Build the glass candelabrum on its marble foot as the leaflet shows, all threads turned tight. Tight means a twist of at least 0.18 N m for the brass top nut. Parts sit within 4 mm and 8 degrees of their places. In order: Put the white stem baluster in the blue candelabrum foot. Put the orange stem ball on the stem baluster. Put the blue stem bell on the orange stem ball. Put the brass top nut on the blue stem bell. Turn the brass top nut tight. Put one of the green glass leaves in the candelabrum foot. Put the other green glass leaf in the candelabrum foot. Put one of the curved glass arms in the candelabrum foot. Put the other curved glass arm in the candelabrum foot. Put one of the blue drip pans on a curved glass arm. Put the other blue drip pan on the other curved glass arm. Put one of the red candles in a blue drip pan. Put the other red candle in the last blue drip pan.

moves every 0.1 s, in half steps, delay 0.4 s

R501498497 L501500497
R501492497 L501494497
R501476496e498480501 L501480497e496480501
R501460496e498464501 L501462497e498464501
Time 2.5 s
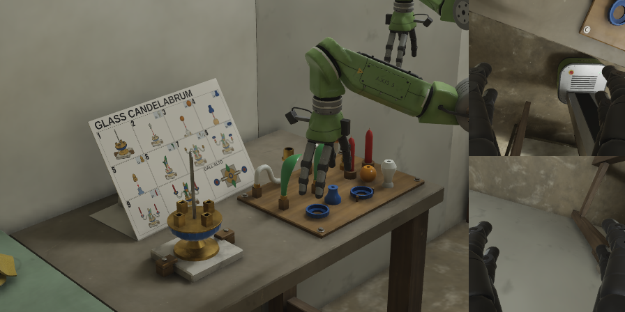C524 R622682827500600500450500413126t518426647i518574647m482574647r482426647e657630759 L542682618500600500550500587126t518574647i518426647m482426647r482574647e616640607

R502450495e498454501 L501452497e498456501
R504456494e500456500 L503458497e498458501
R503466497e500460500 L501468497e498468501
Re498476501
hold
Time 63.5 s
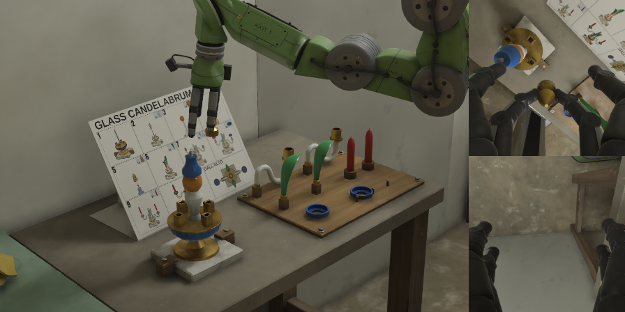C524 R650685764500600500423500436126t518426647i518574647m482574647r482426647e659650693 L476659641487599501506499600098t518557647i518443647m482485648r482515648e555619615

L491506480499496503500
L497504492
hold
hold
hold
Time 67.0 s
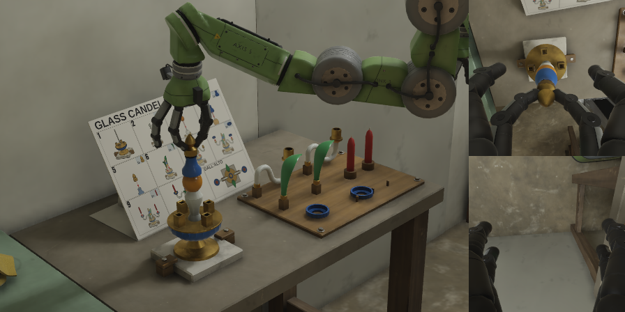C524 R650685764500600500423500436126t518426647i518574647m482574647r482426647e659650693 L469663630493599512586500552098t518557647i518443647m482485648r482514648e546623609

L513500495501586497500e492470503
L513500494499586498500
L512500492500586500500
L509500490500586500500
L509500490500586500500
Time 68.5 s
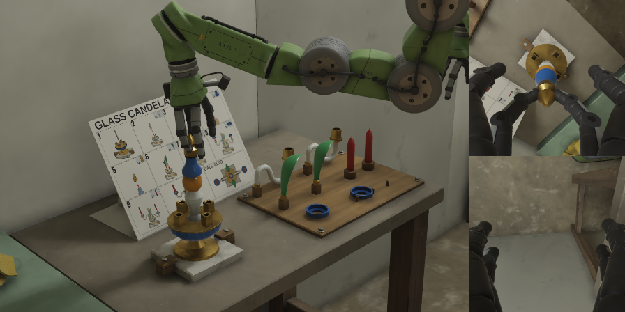C524 R650685764500600500423500436126t518426647i518574647m482574647r482426647e659650693 L476663625513599497475500403098t518557647i518443647m482485648r482514648e541619612

L492500494500586500500
L492500494500586500500
L490500497500586500500
L491500499498586501500
L492500501498586501500
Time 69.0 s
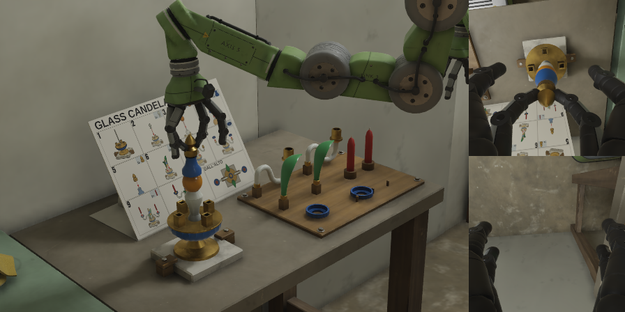C524 R650685764500600500423500436126t518426647i518574647m482574647r482426647e659650693 L473663622506599488410500456098t518557647i518443647m482485648r482514648e542624613

L491500503500586500500
L491500505500588500500
L493500505500584500500
L495500504500568500500
L497500503500550500500
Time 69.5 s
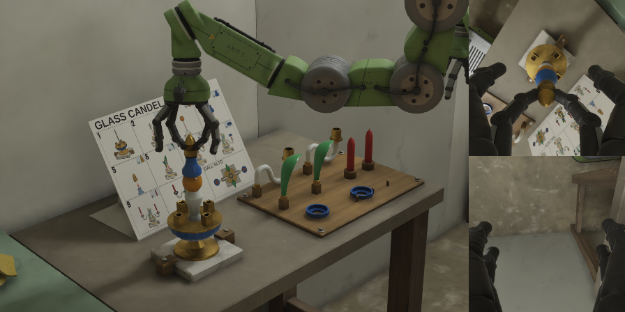C524 R650685764500600500423500436126t518426647i518574647m482574647r482426647e659650693 L470663622496599486403500525098t518557647i518443647m482485648r482515648e542630613

L501500502500528500500
L502500499
hold
hold
Lt500488500i500505500m500503499r500496499
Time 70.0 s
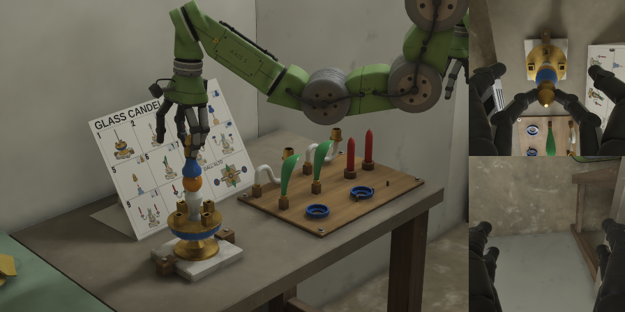C524 R650685764500600500423500436126t518426647i518574647m482574647r482426647e659650693 L468663624489599492441500581098t518557647i518443647m482485648r482515648e542636613

Lt500483500i500510500
Lt500484500i500511500
Lt500488500i500511500
Lt500488500i500511500
Lt500488500i500512500
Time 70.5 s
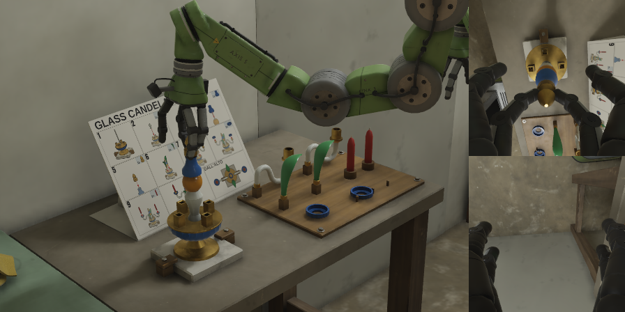C524 R650685764500600500423500436126t518426647i518574647m482574647r482426647e659650693 L468663624489599492442500582088t518550647i518446647m482485648r482515648e542636613

Lt500494500i500512500
Lt500495500i500512500
L504502499500484500500i500510500m500490499r500510499
L508502497502456499500m500488498r500513498
L511502496502426499500m500488498r500514498
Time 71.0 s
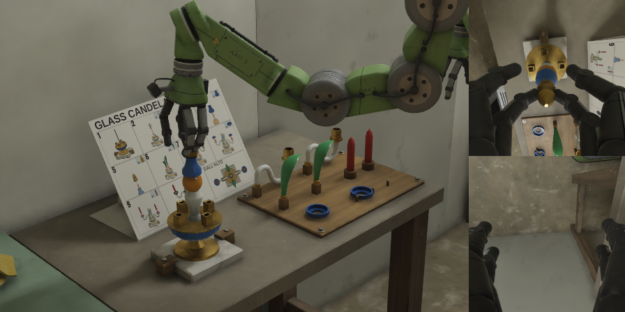C524 R650685764500600500423500436126t518426647i518574647m482574647r482426647e659650693 L468663624489599492442500582049t518529647i518463647m482484648r482515648e542636613

L514500497504400499500m500496499r500505499
L515502499504386499500m500501500r500500501
L513502502504382499500r500498501
L512502504504382499500
L509500507504382501500
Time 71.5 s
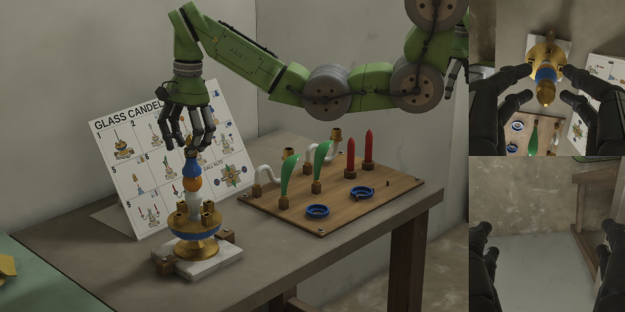C524 R650685764500600500423500436126t518426647i518574647m482574647r482426647e659650693 L469664623493599489416500554034t518525647i518475647m482473646r482527646e543633613

L505502507503382503500r500499500
L500502506503382503500
L498502505503382503500
L494500502503380503500e494480496
L494502500501382504500e496494495
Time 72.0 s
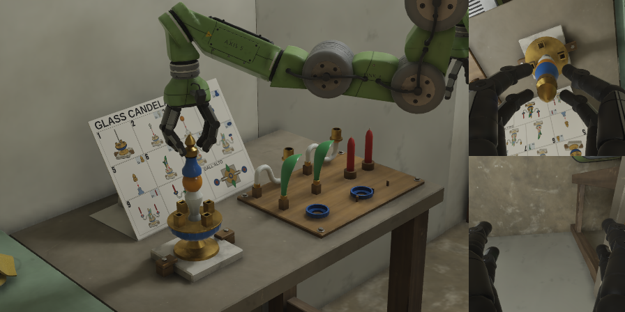C524 R650685764500600500423500436126t518426647i518574647m482574647r482426647e659650693 L472665625504600492412500452034t518525647i518475647m482475646r482525647e543621613

L494502496501382504500e498502494
L497502492499382504500e504504492
L499500490499382504500e506508494
L500500489499382503500e508508493
L504500488499382503500e511508494
